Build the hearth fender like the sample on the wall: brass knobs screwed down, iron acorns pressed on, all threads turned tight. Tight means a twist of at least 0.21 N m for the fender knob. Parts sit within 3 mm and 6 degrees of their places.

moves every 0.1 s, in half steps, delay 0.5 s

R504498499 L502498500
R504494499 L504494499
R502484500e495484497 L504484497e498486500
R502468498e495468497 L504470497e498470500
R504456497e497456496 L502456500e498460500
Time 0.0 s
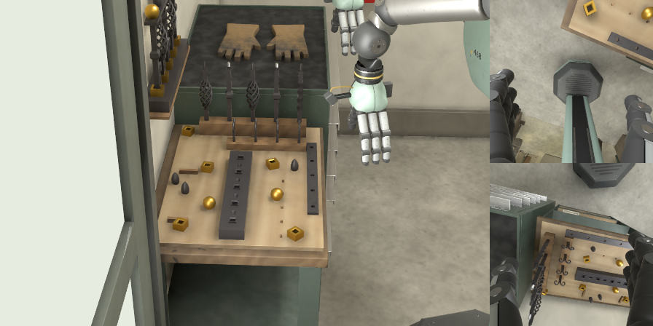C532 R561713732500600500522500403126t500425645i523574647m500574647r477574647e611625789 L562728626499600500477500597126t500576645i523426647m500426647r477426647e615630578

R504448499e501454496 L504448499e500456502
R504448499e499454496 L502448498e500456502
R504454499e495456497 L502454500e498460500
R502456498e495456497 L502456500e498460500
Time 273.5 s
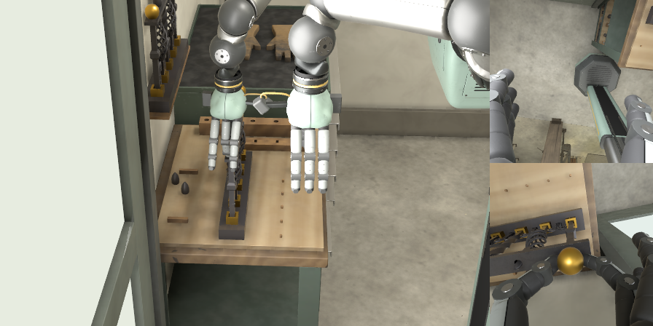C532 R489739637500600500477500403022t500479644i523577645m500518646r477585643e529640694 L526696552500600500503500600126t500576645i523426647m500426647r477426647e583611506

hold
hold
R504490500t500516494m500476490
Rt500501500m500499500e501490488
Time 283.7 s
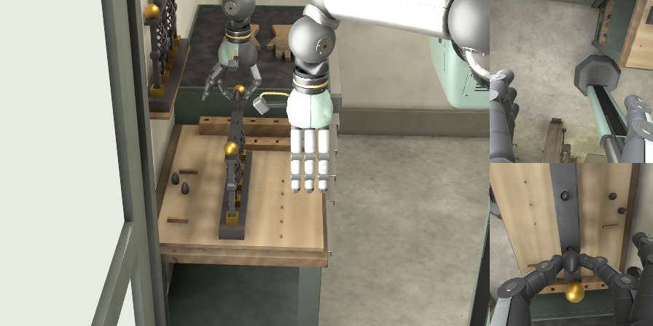C532 R493735691497600500400497508014t500483644i523578645m500515646r477578645e544637740 L527696552500600500503500600126t500576645i523426647m500426647r477426647e583611506

hold
hold
R503498501t500511496m500482492e497494493
R503496501t500504499m500494498
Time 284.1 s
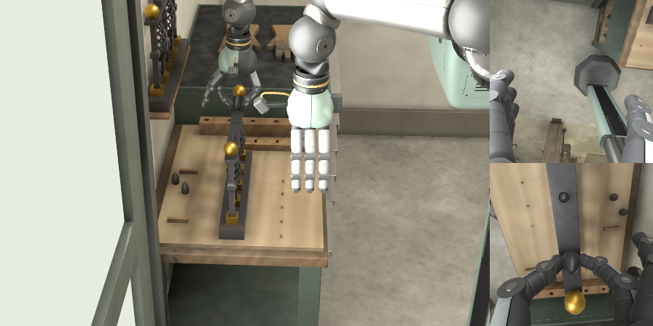C532 R493739690497600500400497508014t500483644i523578645m500514646r477578645e543639740 L527696552500600500503500600126t500576645i523426647m500426647r477426647e583611506

Rt500499500m500501500
R503496501
R503488501501500497500t500499500
R501480502499500494500m500500499
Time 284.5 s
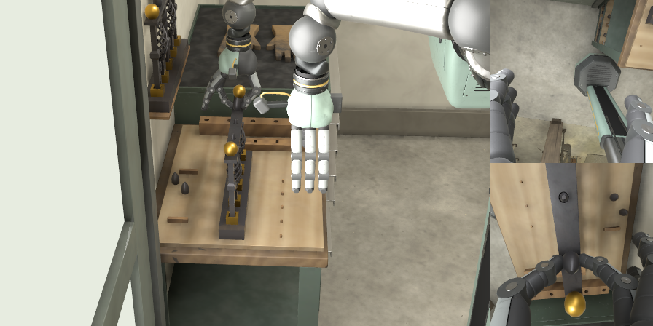C532 R493739690497600500400497508014t500483644i523578645m500514646r477578645e543639740 L527696552500600500503500600126t500576645i523426647m500426647r477426647e583611506

Rt500497500m500502500
R503494501t500496500m500503500
R504498500502500499500t500497499i500503499m500503500r500503499
Rt500499500i500514493m500503500r500512493
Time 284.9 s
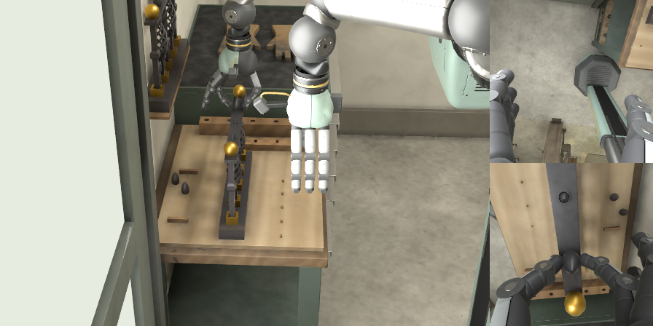C532 R493738690497600500400497508018t500481645i523578645m500517647r477578645e543638740 L527696552500600500503500600126t500576645i523426647m500426647r477426647e583611506

Ri500517491r500514492
Ri500515490r500514492
Rt500499500i500510492r500511493
R502500504i500504497r500510493
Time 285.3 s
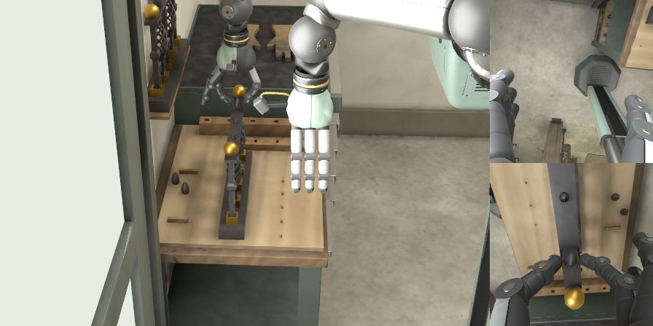C532 R493736690500600500400500508021t500479645i523578645m500518646r477578645e543637739 L527696552500600500503500600126t500576645i523426647m500426647r477426647e583611506

Rr500507494
Ri500504497
Ri500504497
Ri500504496
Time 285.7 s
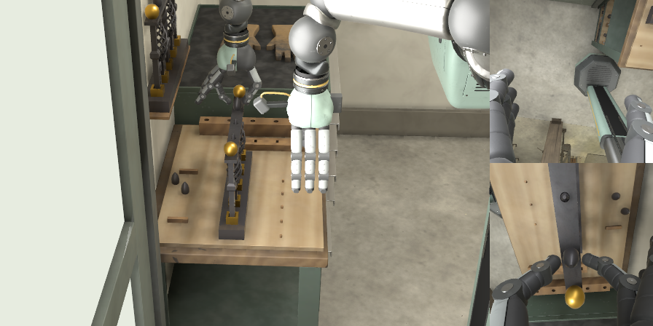C532 R493736690500600500400500508025t500478645i523595636m500521646r477594636e543637738 L527696552500600500503500600126t500576645i523426647m500426647r477426647e583611506

Ri500504496
Rt500503500m500497500
R503500501t500505500m500495500
hold
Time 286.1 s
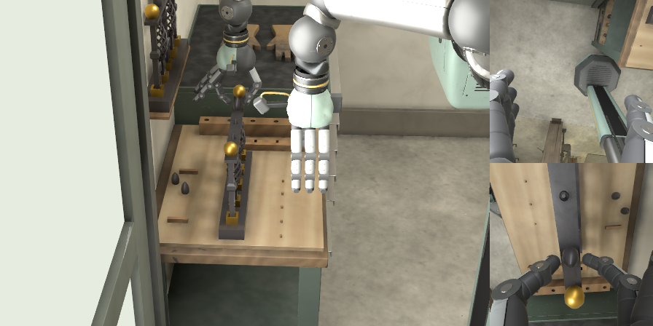C532 R493736691500600500400500508026t500477645i523598634m500521646r477601630e543637738 L527696552500600500503500600126t500576645i523426647m500426647r477426647e583611506

R503500501t500505500m500495500
Rt500505500m500495500
Rt500499500m500495500
Rt500508497m500488495
Rt500525487i500501499m500464478r500495504
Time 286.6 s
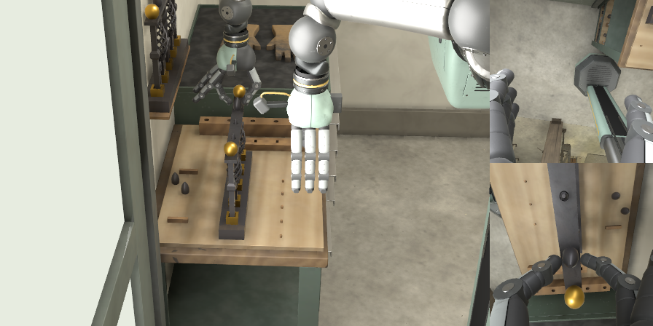C532 R493736691500600500400500508020t500480645i523598633m500518646r477602629e543637738 L527696552500600500503500600126t500576645i523426647m500426647r477426647e583611506

R503502501t500539474i500498501m500450456r500494505
R503504501t500542469i500496503m500447448r500494505
R503508501i500496503r500494505
R503514501t500540471i500497502r500493505
R503520503r500493505
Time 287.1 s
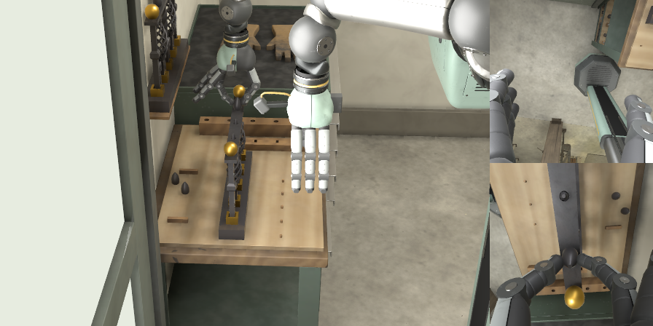C532 R493736691500600500400500508012t500483645i523598633m500513646r477602629e543637738 L527696552500600500503500600126t500576645i523426647m500426647r477426647e583611506

R503524503t500539472i500499500m500446448r500493504
R504528505r500493504
R504530505r500493504
R504530505r500493504
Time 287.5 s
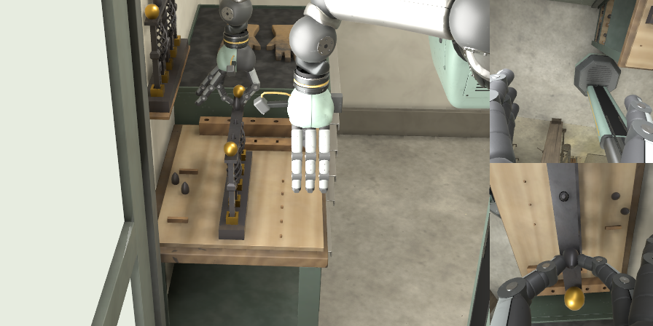C532 R493737690500600500400500508009t500486643i523590640m500513645r477593637e543637738 L527696552500600500503500600126t500576645i523426647m500426647r477426647e583611506

hold
hold
R506520504
R506510504
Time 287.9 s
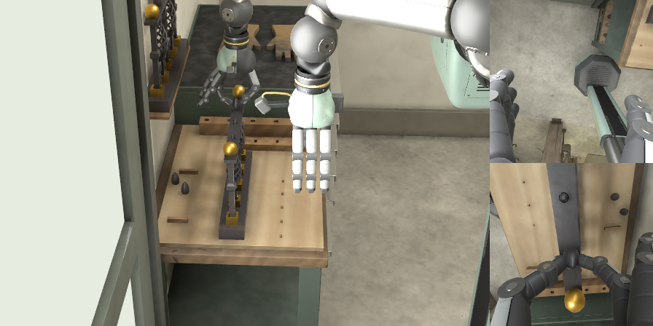C532 R493737690499600500400499508009t500487642i523584643m500514645r477585642e542638738 L527696552500600500503500600126t500576645i523426647m500426647r477426647e582610506

R504502505
R506498504
R505496502
hold
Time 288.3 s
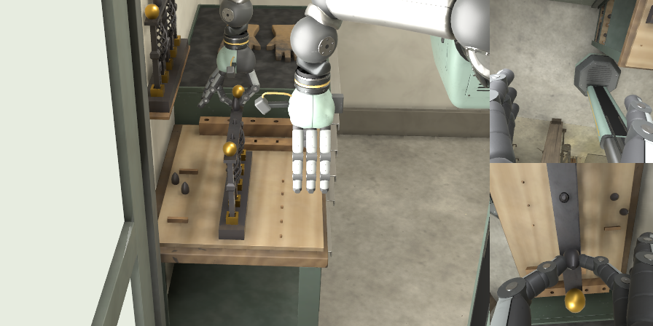C532 R493737690499600500400499508009t500487642i523584643m500514645r477580644e542638738 L527696552500600500503500600126t500576645i523426647m500426647r477426647e582610506

hold
hold
hold
hold
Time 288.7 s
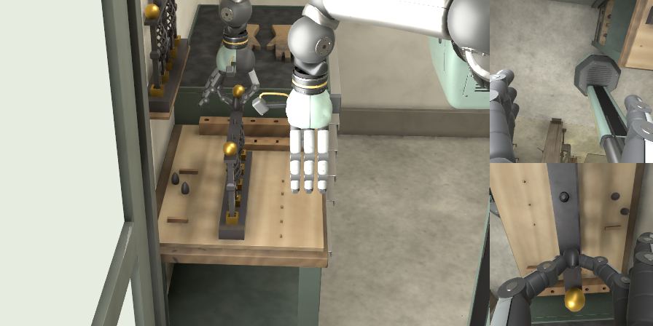C532 R493737690500600500400500508009t500487642i523584643m500513645r477580644e543638738 L526696552500600500503500600126t500576645i523426647m500426647r477426647e583611506

R503496503
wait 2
Rt500531481i500504498m500453465r500499500
Rt500511495i500501499m500481492
R503498501t500499500i500499500m500499500r500501500
Rm500500499r500501500
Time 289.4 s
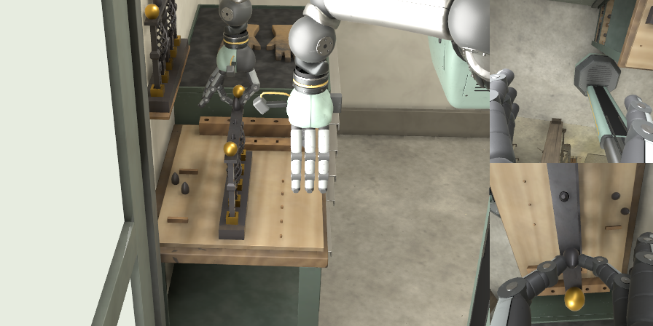C532 R493737691500600500400500508009t500487642i523584643m500513645r477580644e543638739 L526696552500600500503500600126t500576645i523426647m500426647r477426647e583611506

Ri500500501m500500499
R503498501t500501499i500502499m500500499
R503488501t500497500i500504498m500504500r500504498
R503478501500498500500t500491501i500508495m500509501r500510494
R500472504501488502500t500486502i500512492m500512501r500515490
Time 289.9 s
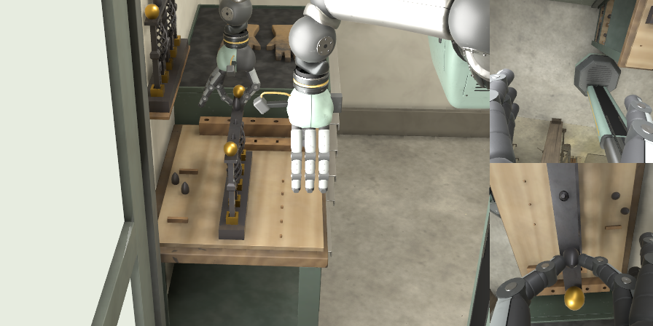C532 R493737691500600500400500508014t500484643i523583643m500515646r477581644e543637739 L527696552500600500503500600126t500576645i523426647m500426647r477426647e583611506

R495474509503472503500t500487502i500512491m500511501r500515490e500476491
R488482512505454502500r500512491e496472482
R481492511508440503500i500506494r500507494e493482479
R478504510508438503500i500504496r500503497e488496477
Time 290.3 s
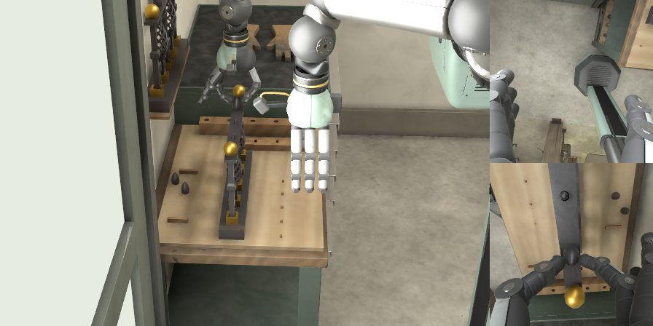C532 R493735691500600500400500508017t500482643i523587641m500518645r477582643e543637739 L526696552500600500503500600126t500576645i523426647m500426647r477426647e583611506

R475514509508444503500m500501500r500504496e489498479
R476520506505452502500i500502498r500504496
R477522503505460502500
R477528503504468505500
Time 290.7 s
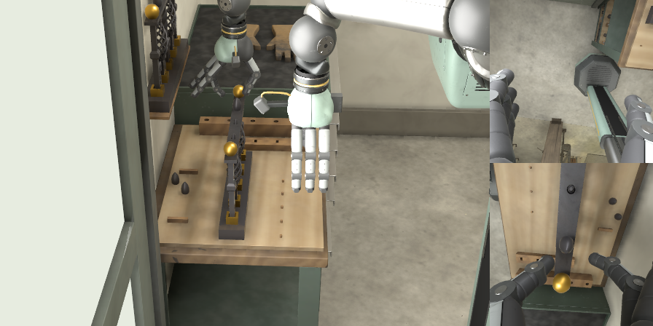C532 R490731693498600504403499476042t500469645i523599632m500529647r477599633e543632736 L527696552500600500503500600126t500576645i523426647m500426647r477426647e583611506

R471536504502474505500i500501500
R469546503501480506500r500507494
R465556504498490505500
R468566512494504507500r500504496e488544492
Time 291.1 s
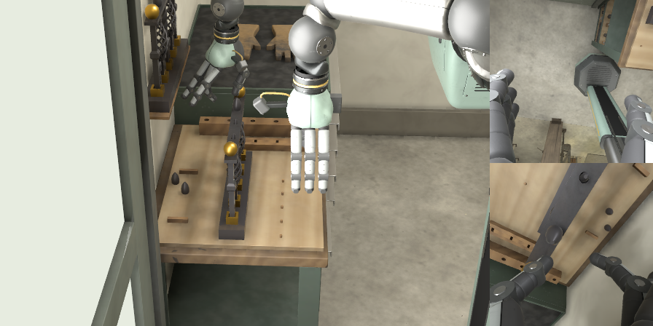C532 R484735694495600507419500442044t500469645i523602629m500530647r477598633e541632732 L527696552500600500503500600126t500576645i523426647m500426647r477426647e583611506

R474576516490518507500r500501499e492554501
R478584514486536502500e489570496
R480594513485550496500r500503498e482582479
R485598506489540496500e483578466
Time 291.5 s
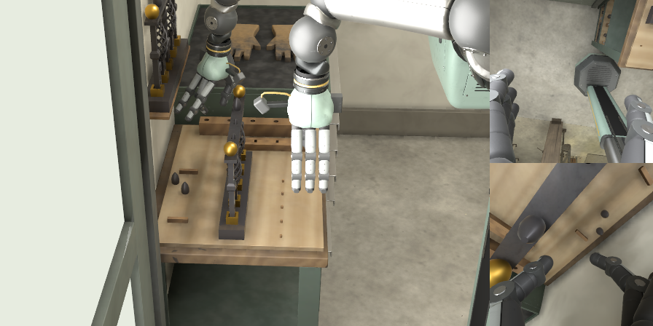C532 R477745694490599507428497431044t500469645i523603629m500530647r477602630e538638729 L527696552500600500503500600126t500576645i523426647m500426647r477426647e583611506

R491598500r500501499
R489582494502480504500
R482560488507450510500e494550466
R471532484510436518500e496534476
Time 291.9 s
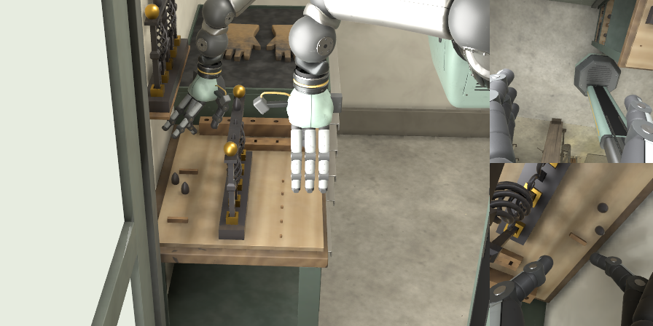C532 R472761697489599501416492446044t500468645i523603629m500530647r477601631e536647729 L527696552500600500503500600126t500576645i523426647m500426647r477426647e583610506

R464516478513432520500e496522476
R458504473519432522500e493518470
R456500474523432523500e495512469
R460494485522434521500e498512486
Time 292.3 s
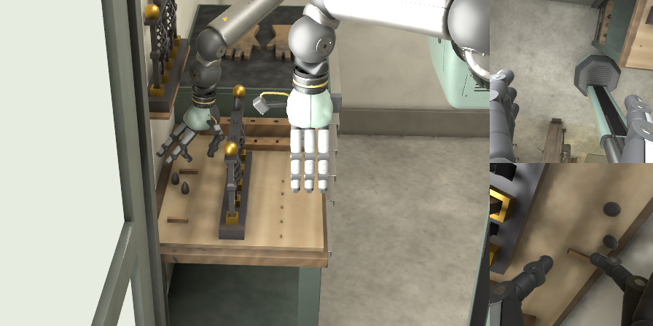C532 R468782696489599500419491442044t500468645i523603629m500530647r477603629e533665720 L526696552500600500503500600126t500576645i523426647m500426647r477426647e583611506

R469492498521440517500e503514503
R484494507514464511500e502510504
Re503504501
R503496503501498502500
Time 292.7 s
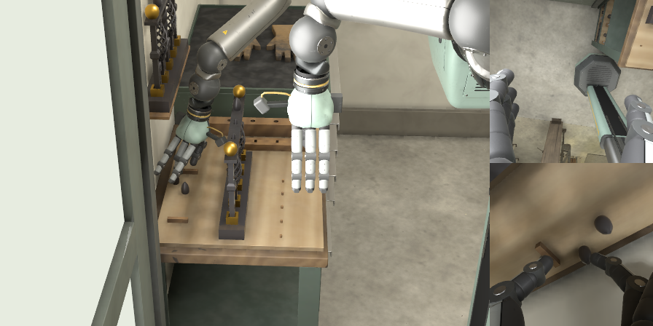C532 R460784692475597503454491412044t500468645i523603629m500530647r477603629e533668716 L527696552500600500503500600126t500576645i523426647m500426647r477426647e583611506

R504498500
R502500499t500502500m500498500
R504512498t500501500m500499500e500522489
R505524496t500513497i500498501m500481495r500498502e503536488
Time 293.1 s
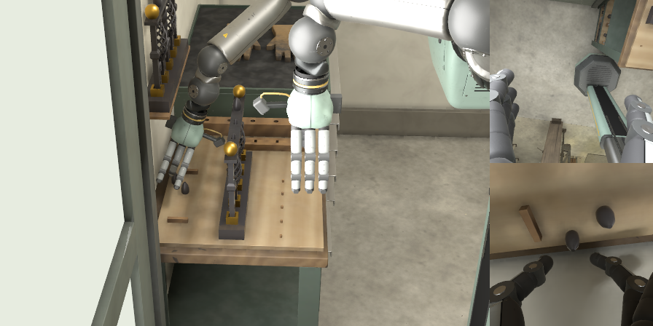C532 R453783691465593505488500401044t500468645i523603629m500530647r477603629e533669716 L527696552500600500503500600126t500576645i523426647m500426647r477426647e583611506

R507532497t500501500i500499500m500499500r500500499
R505530498498498501500t500505499m500494499r500499500
R504522500t500498501i500502499m500506502r500501499
R503512501500500500500i500501500r500502498
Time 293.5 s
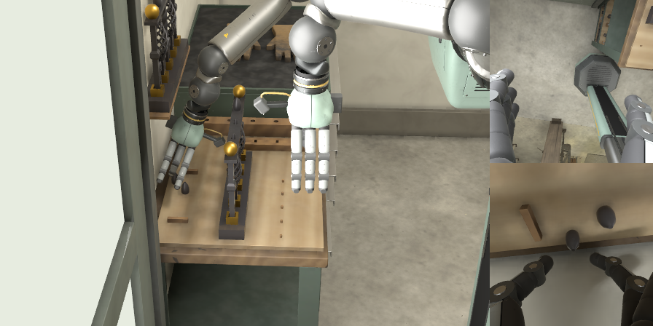C532 R453783691464593505488500401043t500469645i523603629m500530647r477603629e533669716 L527696552500600500503500600126t500576645i523426647m500426647r477426647e583611506

Ri500501500
R503500501r500504496
Rt500499500r500504496
R503498501r500503498
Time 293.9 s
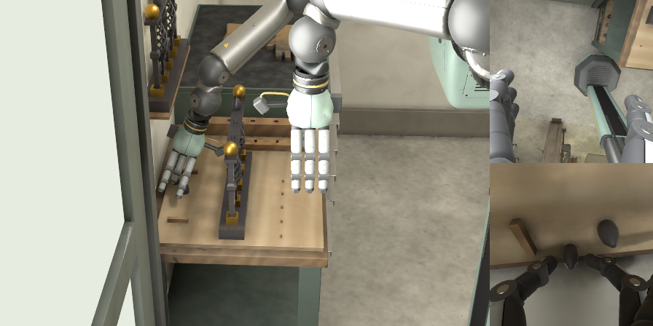C532 R454790690464593504489500401030t500474644i523601630m500522645r477599632e534675714 L527696552500600500503500600126t500576645i523426647m500426647r477426647e583611506

R503498501t500502500m500498500r500503497
R503500501t500505500m500495500
R503502503r500502498
R503502503t500505500m500495500
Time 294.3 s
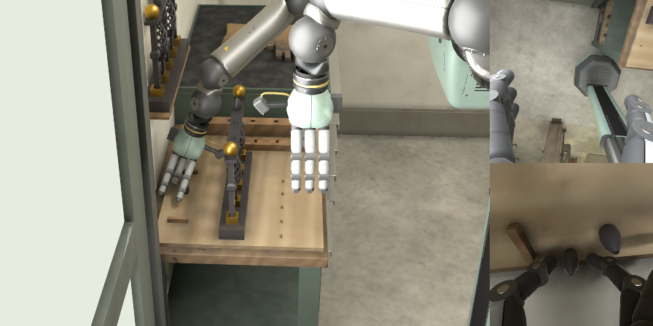C532 R454791690465593504489500401035t500473645i523602630m500526647r477599632e534677713 L527696552500600500503500600126t500576645i523426647m500426647r477426647e583611506

Rt500505500m500495500
Rt500505500m500495500
Rt500505500m500495500
Rt500505500m500495500
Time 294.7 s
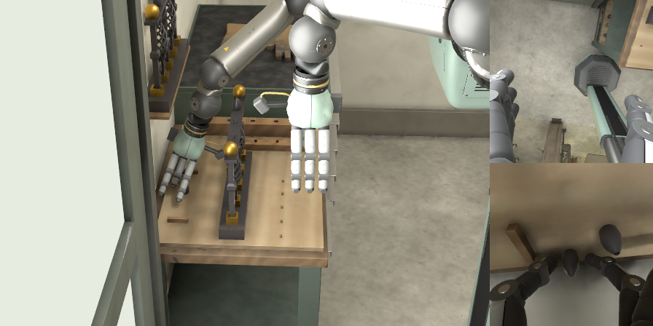C532 R454792690465593504489500401030t500475645i523602630m500523647r477602630e534677713 L527696552500600500503500600126t500576645i523426647m500426647r477426647e583611506

Rt500502500m500496499
Rt500508497i500499501m500487495r500496503
R502496499t500513494i500495504m500479490r500494505
R499474492503496501500i500492506r500494505
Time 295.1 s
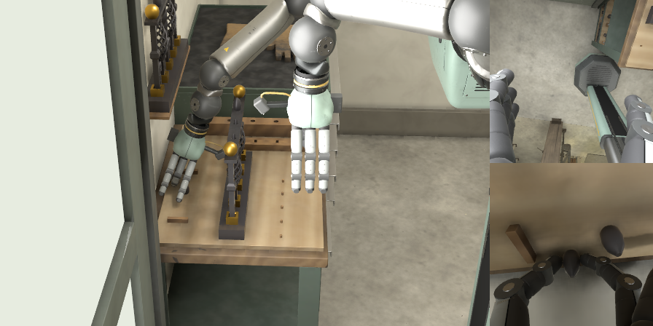C532 R454792690464593504489500401020t500480645i523602630m500518647r477603629e534677713 L527696552500600500503500600126t500576645i523426647m500426647r477426647e583611506

R493450484508488503500t500508497i500493505m500488495r500494505
R488446468519468505500t500505498i500493505m500491497r500494505
R487456455532448503500i500493504r500493505e486478454
R492458462536436502500t500506498i500493504r500493504e490482467
R504458479537432499500t500508497i500493504m500488495r500493504e497474493
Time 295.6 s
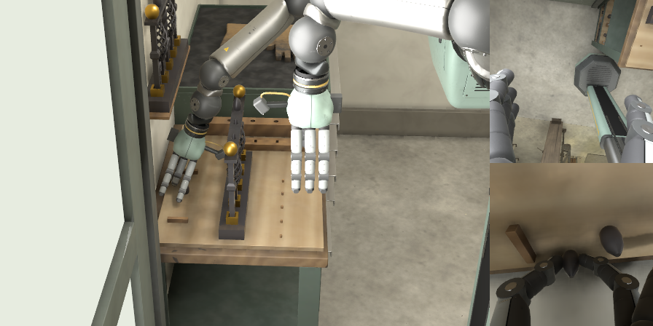C532 R454792690465593504489501401015t500482645i523598633m500515646r477598632e534677713 L527696552500600500503500600126t500576645i523426647m500426647r477426647e583611506

R514454498534432498500t500509497i500493504m500485494r500493504e498464516
R522450506531432495500t500511496i500493504m500483493r500493504e500452524
R532442514531430495500t500512495i500493503m500481491r500493503e505446541
R541432515524432496500t500514494m500479490r500495502e511444556
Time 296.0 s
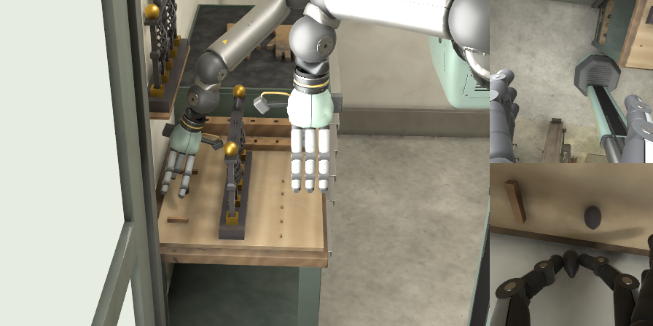C532 R451780681460591510524521405016t500482644i523588640m500516646r477590639e531670708 L527696552500600500503500600126t500576645i523426647m500426647r477426647e583611506

R548426516511454500500m500478490r500496502e520440570
R551420512494480501500
R538422507475508498500
R523432503461530495500
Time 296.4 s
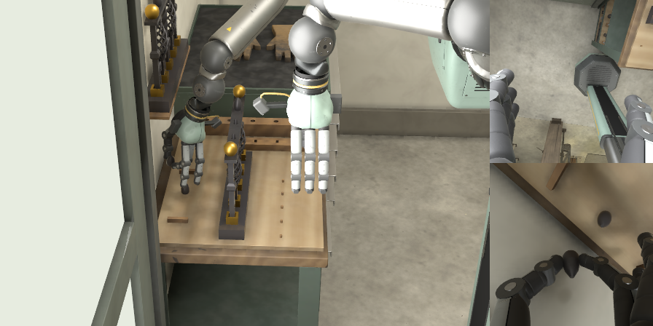C532 R454771681458590510563537432015t500482644i523581644m500515646r477582643e531662712 L526696552500600500503500600126t500576645i523426647m500426647r477426647e583610506

R515444500458538490500
R514450496462536488500
R516450493469528485500
R521452493476518484500
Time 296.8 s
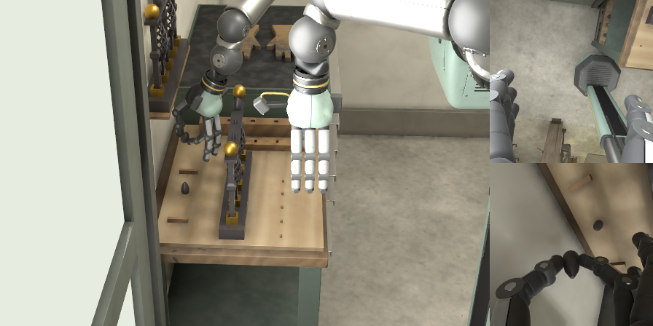C532 R463755683456590502579539452015t500483644i523577645m500515646r477578645e535649727 L527696552500600500503500600126t500576645i523426647m500426647r477426647e583611506

R525454491483504486500
R529460492488490488500e507480506
R533466490495476489500
R539474489499464492500
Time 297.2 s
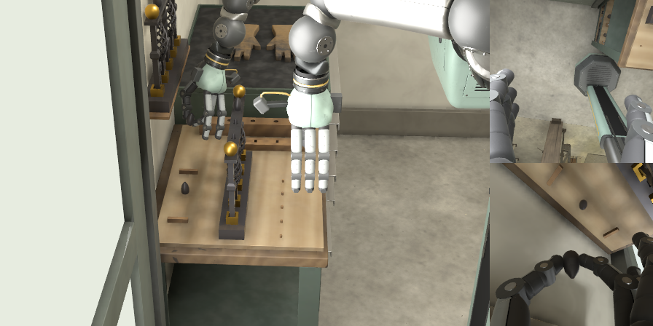C532 R466743682461591487564517425015t500483644i523577645m500515646r477577645e542646740 L527696552500600500503500600126t500576645i523426647m500426647r477426647e583611506

R545482487501456493500
R549486487503448497500t500509497m500485494
R557488486502438499500t500507497m500487495
R563492485501432502500t500509497m500485494
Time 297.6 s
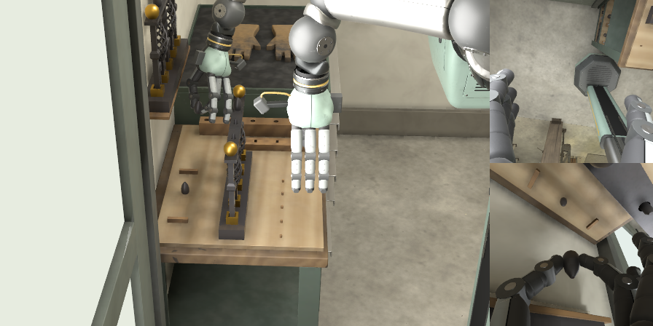C532 R473733680472593475568501426015t500483644i523577645m500515646r477577645e546642745 L527696552500600500503500600126t500576645i523426647m500426647r477426647e583611506

R558502488501438502500t500511496m500483492e500486496
R545508489498450501500t500513495m500480491e497490493
R525508493498472501500t500514494m500478490
Rt500510497m500485494
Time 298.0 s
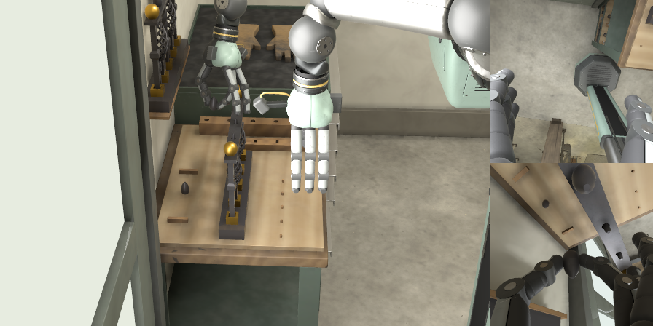C532 R481730677484594469588499452015t500482644i523577645m500515646r477577645e547639746 L526696552500600500503500600126t500576645i523426647m500426647r477426647e583611506

Rt500505498m500491497
hold
R503500503t500506498
R502510504500500496500
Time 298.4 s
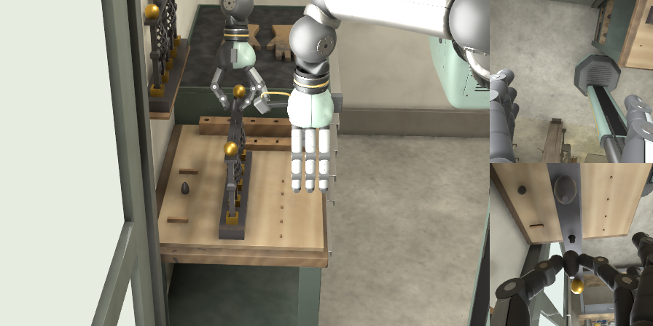C532 R492731673497593464600500492015t500482644i523577645m500515646r477577645e548636746 L527696552500600500503500600126t500576645i523426647m500426647r477426647e583611506

R499522503501500493500
R498524501500500496500
R501518502
R503514501500500500500
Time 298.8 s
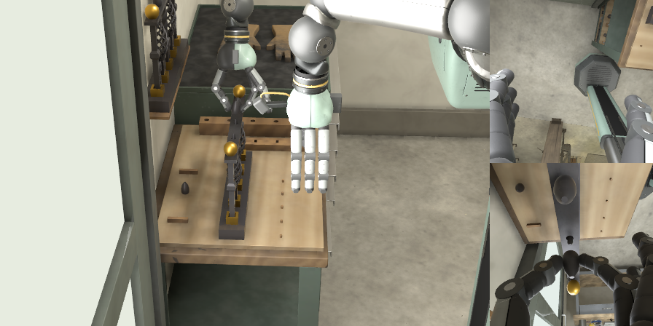C532 R493732673498593464600500493016t500482644i523577645m500515646r477577645e548637746 L527696552500600500503500600126t500576645i523426647m500426647r477426647e583611506

R504516500
R503510501
hold
hold
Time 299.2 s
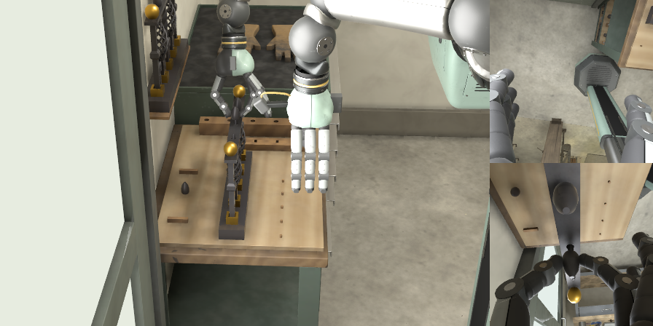C532 R492736674501593465600497494016t500482644i523577645m500515646r477577645e546639744 L526696552500600500503500600126t500576645i523426647m500426647r477426647e583611506

hold
hold
R503498501t500505499m500493498
Rt500502499m500498499
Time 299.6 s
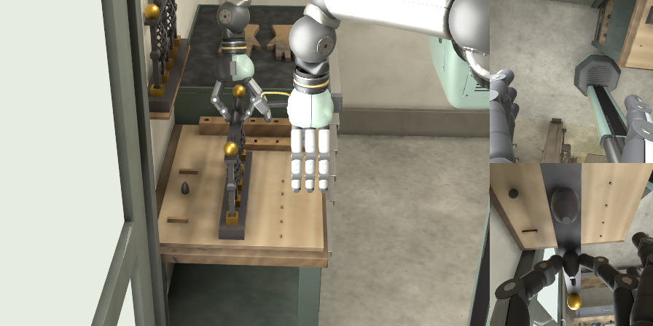C532 R492739674501594465600497494016t500482644i523577645m500515646r477577645e546640744 L527696552500600500503500600126t500576645i523426647m500426647r477426647e583611506

Rt500499500m500501500
R503496501502500499500
R504492498520500500500t500499500
R504490494538500503500t500499500m500501500
R505486491549500503500t500497500i500502499m500502500r500502499
R503486492546500502500
R502490495529500501500i500509496m500503500r500509495
R503496501511500500500i500513493r500515491
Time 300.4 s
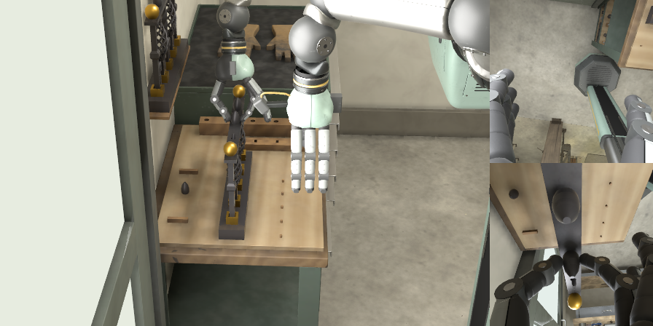C532 R492739674501594465600496493019t500480644i523577645m500517647r477577645e546640744 L527696552500600500503500600126t500576645i523426647m500426647r477426647e583611506

Ri500517490r500516490
Ri500515490r500515490
Rr500510492
Ri500506495r500507495
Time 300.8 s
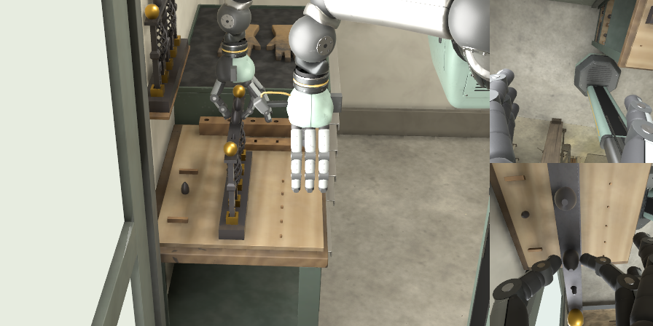C532 R492736673500600495600500493022t500478645i523578644m500518647r477578645e538632727 L527696552500600500503500600126t500576645i523426647m500426647r477426647e583611506

R503500497
R503500497
hold
Ri500501499
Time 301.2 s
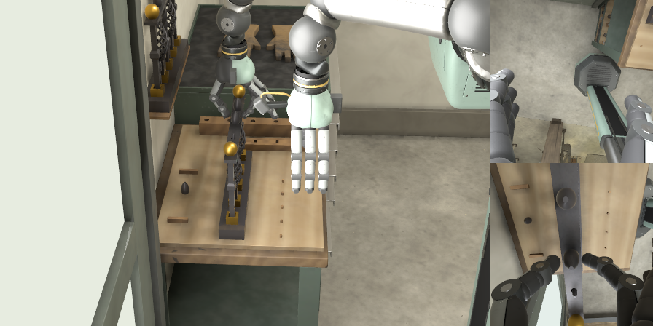C532 R492736673500600500600500493025t500478644i523598633m500521647r477597633e537631724 L527696552500600500504500600126t500576645i523426647m500426647r477426647e583611506

hold
hold
R503500501t500502500m500497500
Rt500504500m500495500
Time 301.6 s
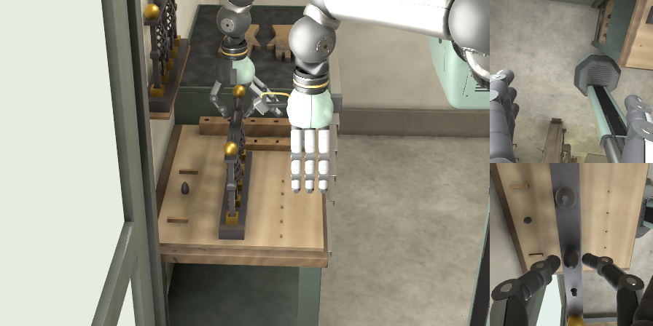C532 R492736672500600500600500493025t500478644i523602630m500521647r477602629e537631723 L527696551500600500503500600126t500576645i523426647m500426647r477426647e583611506

R503500501m500495500
Rt500504500m500495500
Rt500504500m500495500
Rt500504501m500495500
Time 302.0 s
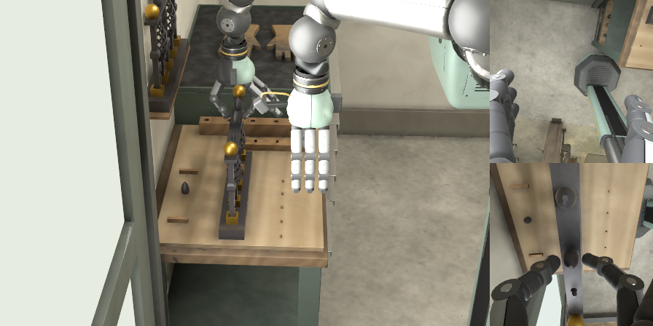C532 R492736673500600500600500493025t500478644i523602629m500521647r477602629e537631723 L527696552500600500503500600126t500576645i523426647m500426647r477426647e583611506

Rt500507497i500499501m500487494
Rt500524487i500495504m500463476r500497503
R502504504t500538474i500494505m500448453r500494505
R501508502t500541470i500494505m500447447r500494505
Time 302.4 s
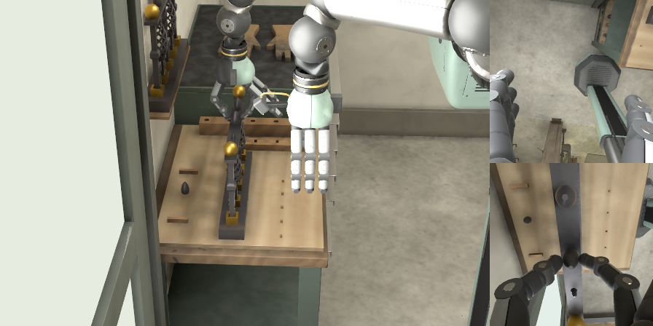C532 R492736672500600500600500493016t500482645i523602629m500515647r477602629e537631723 L527696552500600500503500600126t500576645i523426647m500426647r477426647e583611506

R503512501i500494505m500446448r500494505
R503516503i500494505r500494505
R503522503i500493505r500493505
R503526503t500538473i500493504
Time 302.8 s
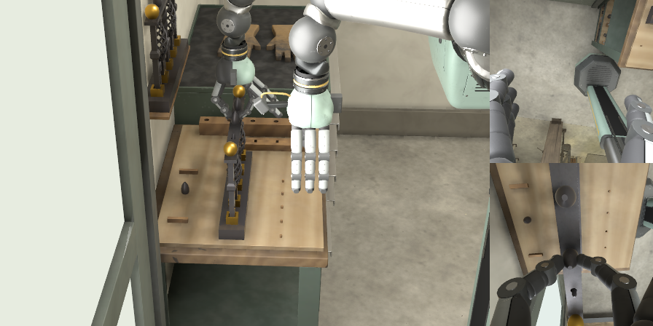C532 R492736673500600500600500493010t500484644i523599632m500512645r477600632e537632723 L527696552500600500503500600126t500576645i523426647m500426647r477426647e583611506

R504528505
R502530505t500538473i500495503r500496502
R502532505i500493504r500496502
Rm500445448r500496502
